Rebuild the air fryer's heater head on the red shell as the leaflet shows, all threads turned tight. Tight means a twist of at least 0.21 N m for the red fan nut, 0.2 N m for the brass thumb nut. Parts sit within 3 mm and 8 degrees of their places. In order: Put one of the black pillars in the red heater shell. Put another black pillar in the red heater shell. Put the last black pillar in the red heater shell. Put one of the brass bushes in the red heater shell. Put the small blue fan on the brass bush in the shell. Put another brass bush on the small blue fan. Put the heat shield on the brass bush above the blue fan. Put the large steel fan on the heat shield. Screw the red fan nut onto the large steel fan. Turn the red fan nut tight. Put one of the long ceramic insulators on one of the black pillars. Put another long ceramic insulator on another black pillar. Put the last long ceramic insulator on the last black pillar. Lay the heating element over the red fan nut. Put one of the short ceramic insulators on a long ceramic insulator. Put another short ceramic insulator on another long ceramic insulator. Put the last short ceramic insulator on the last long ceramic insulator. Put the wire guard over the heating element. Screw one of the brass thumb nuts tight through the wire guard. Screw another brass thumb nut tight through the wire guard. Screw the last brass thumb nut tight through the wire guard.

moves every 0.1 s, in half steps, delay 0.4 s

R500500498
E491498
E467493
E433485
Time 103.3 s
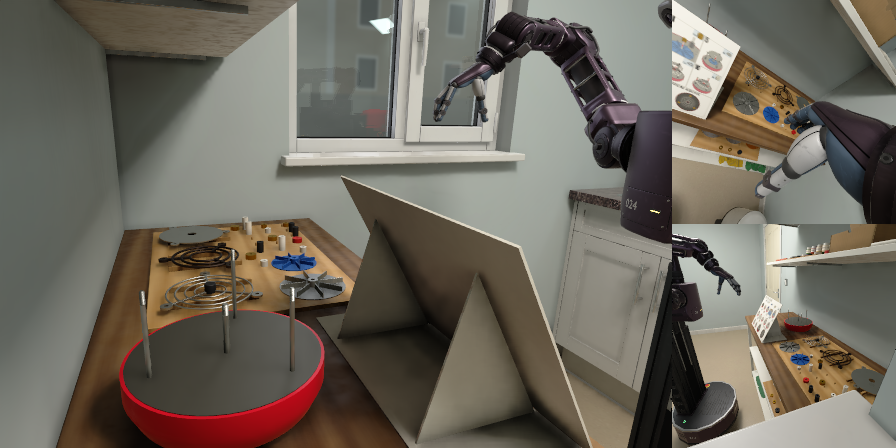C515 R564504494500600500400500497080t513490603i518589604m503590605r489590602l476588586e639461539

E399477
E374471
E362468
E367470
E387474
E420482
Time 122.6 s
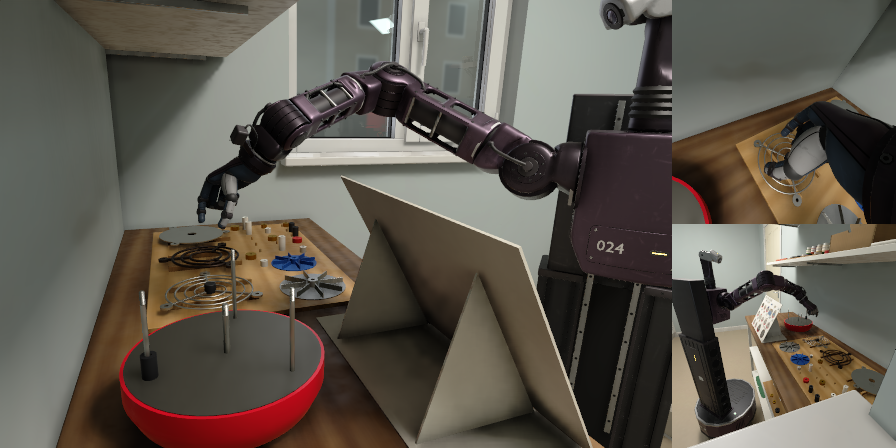C515 R447548435476592471424500565027t513512605i513567605m506536563r492534555l482532550e524490477

R517506622502522500500
R516510620502522500500
R518514618502520500500
R520516620500520500500
R522518618500518500500
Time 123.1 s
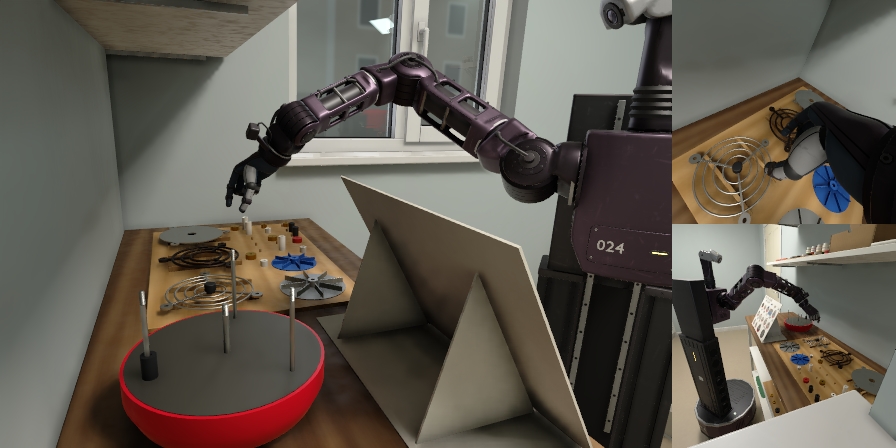C515 R450549465470593477438500578027t513512605i513567605m506536563r492534555l482532550e535486486

R522520618502518500500
R522526618502516500500e516512520
R522528616502516500500
R522528614500514500500
R524530612502514500500
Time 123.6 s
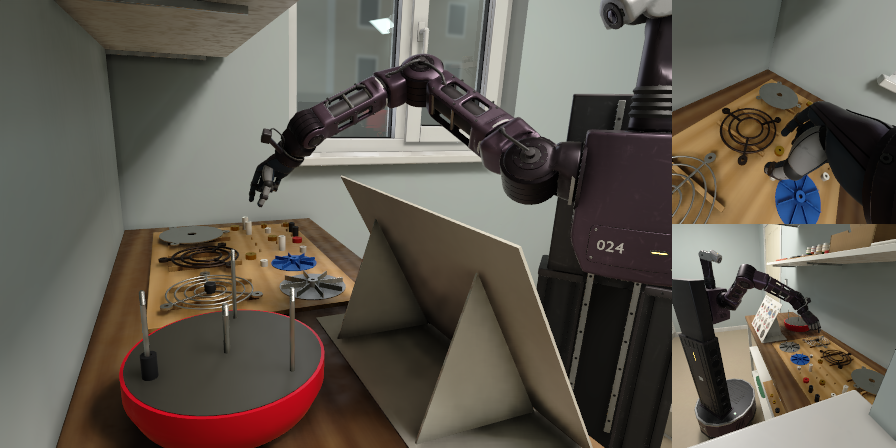C515 R454553495467592481451500587027t513512605i513567605m506536563r492534555l482532550e543487494

R524534614502514500500
R524538612502514500500
R524542610500514500500
R526544609500514500500
R526548605502514500500
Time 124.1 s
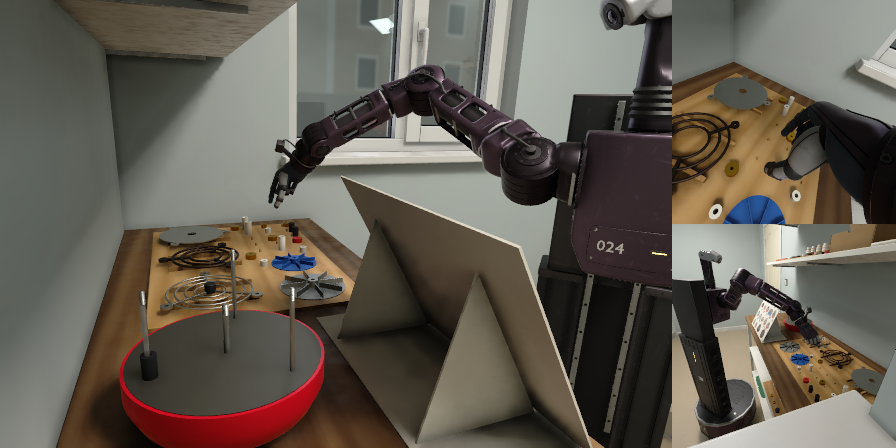C515 R460561524465593486462500593027t513512605i513567605m506536563r492534555l482532550e546493499

R526550599502514500500
R522548578502514500500
R515538554502514498500
R509522526
hold
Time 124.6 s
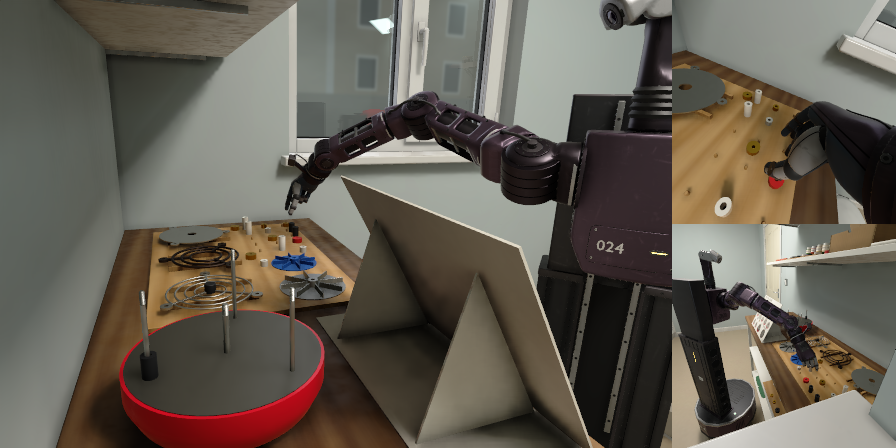C515 R466572551463592489473500596027t513512605i513567605m506536563r492534555l482532550e547508506

hold
hold
hold
R500498496
R498498494
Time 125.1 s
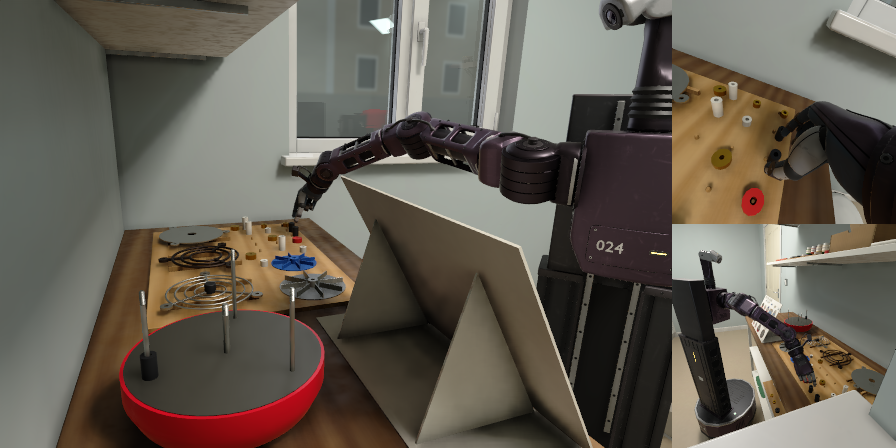C515 R468578559464593492479500598027t513512605i513567605m506536563r492534555l482532550e545515507

hold
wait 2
R502514500500502502500t500505500i500495500
R504530504
R504542506t500505500i500495500
R504540504t500505500i500495500
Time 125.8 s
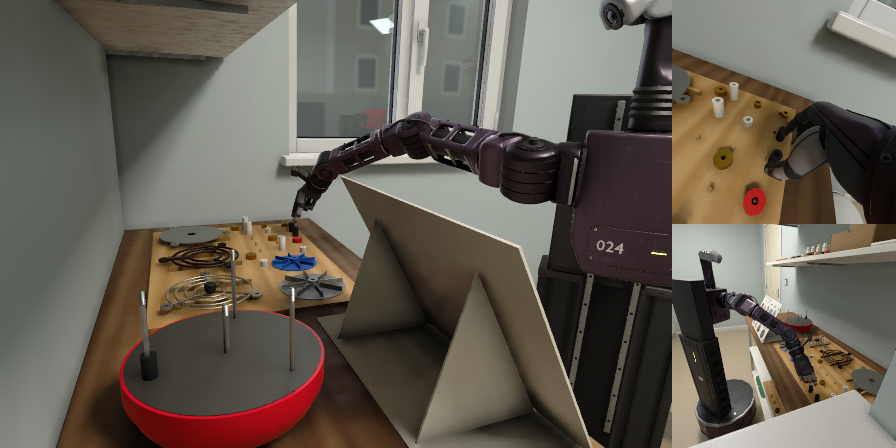C515 R467578559464593492479500598027t513512605i513567605m506536563r492534555l482532550e545515506

R504532500t500504500i500495500
R504524498t500504500i500495500
Rt500505500i500494500
R502504496t500505500i500494500
Rt500505500i500494500
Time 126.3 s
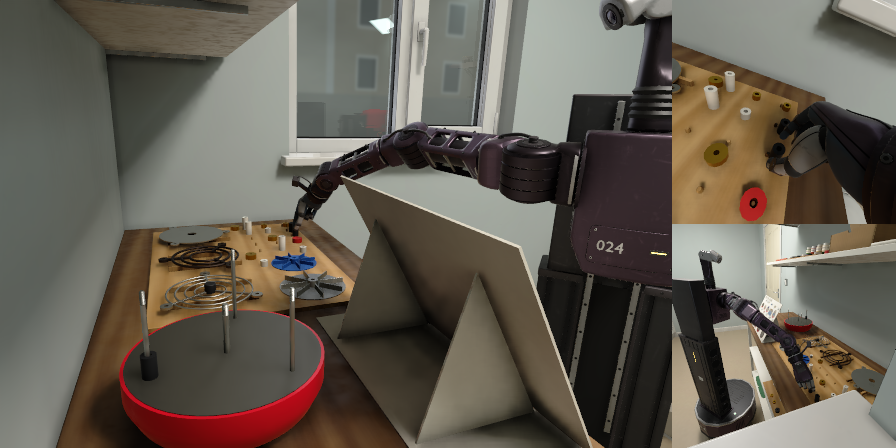C515 R468587560463593492479500598016t513519605i513559606m506536563r492534555l482532550e544522507

Rt499505500i500494500
Rt499505500
Rt500504498i501495498m500500499
R502496496t501509497i501491496m500500498r500500498l500501499
R502488496t502513496i502487495m500500497l501500498
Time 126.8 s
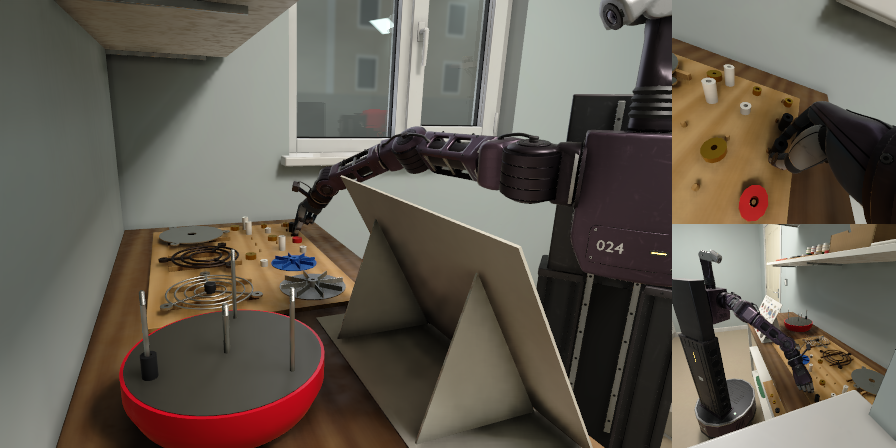C515 R468589560463593492479500598007t513525605i513552606m506536563r492534555l482532550e543524506

R502476496t502513496i502488496r500500498l501500498
R502464494500496500500m500500497r500500498l501500498
R500456490500490500500r500500498l500500498
R496454476500478500500m500500497r500500498l500500498
R489456460500468500500
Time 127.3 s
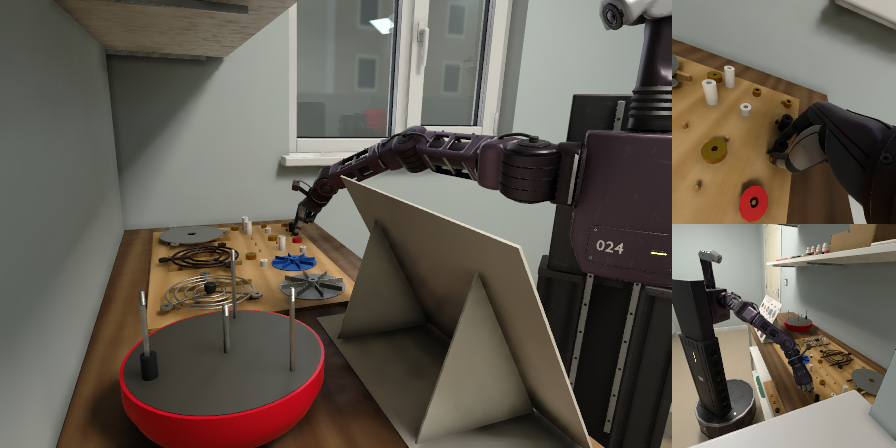C515 R468587560463593492480500598005t513526604i513550605m506536560r492534553l483533548e544522507

R485458440500460502500m500500497r500500498l500500498
R480460424500456502500
R478462412500456500500
R478464404500456500500m500500498r500501498l500501499e510476502
R478466396500458500500e508478500
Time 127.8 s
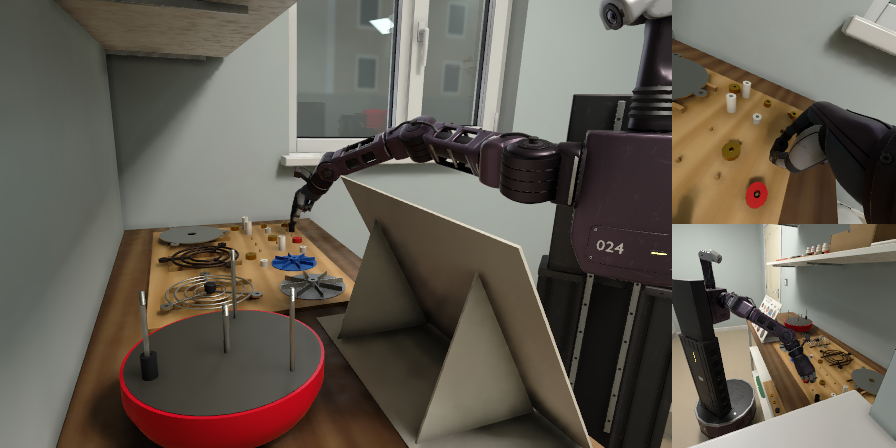C515 R466577554465593485461500592005t513526604i513550605m506537556r492534550l482533545e549516509

R480466392500458500500
R482466388498456500500m500501499r500501499l500501499
R486466388498456500500
R488466386498458500500
R490468386500458500500
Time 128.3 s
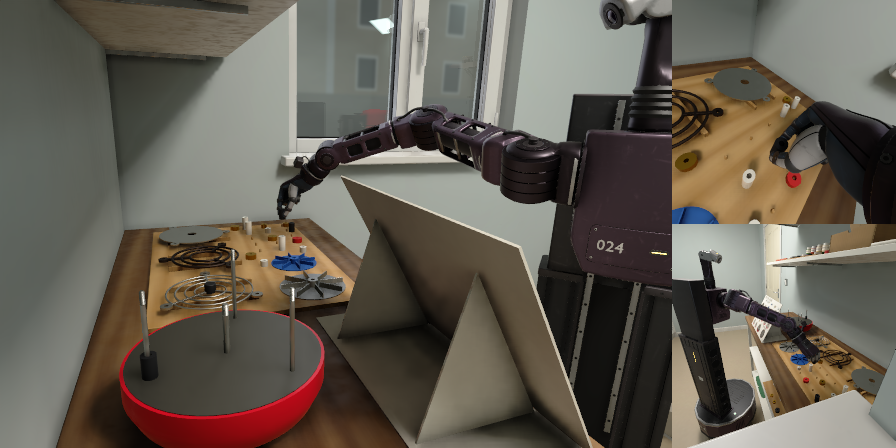C515 R460568531473593475431499572005t513526604i513550605m506537554r492535548l482534544e553510509

R490468382500456500500
R492470380500456500500
R494470380498458500500
R495470376498458500500
R497470376498456500500
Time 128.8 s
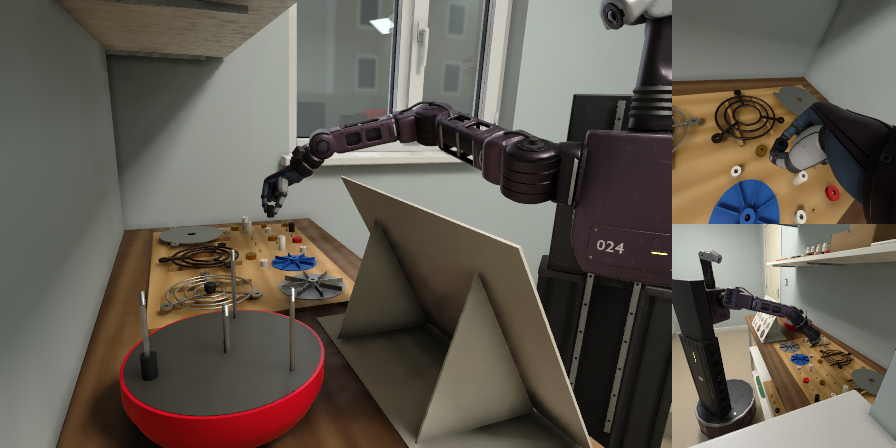C515 R457560503484593466409500543005t513526604i513550605m506538553r492535547l482534543e553509509

R499472376500456500500
R499474378500458500500
R499474376500458500500
R501476376500458500500
R503476374500458500500
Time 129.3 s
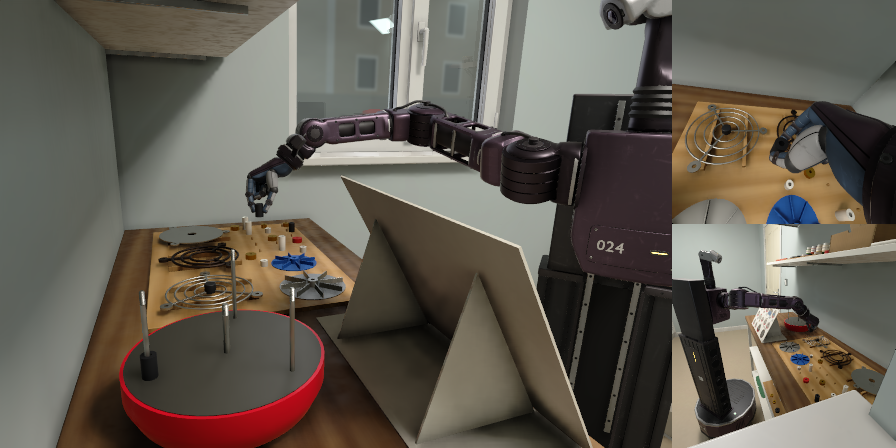C515 R456553474497593462400500508005t513526604i513550605m506538553r492535547l482534543e546510506

R503478374500458500500
R501480374498458500500
R501482376498458500500
R501482378500458500500
R502484384500458500500
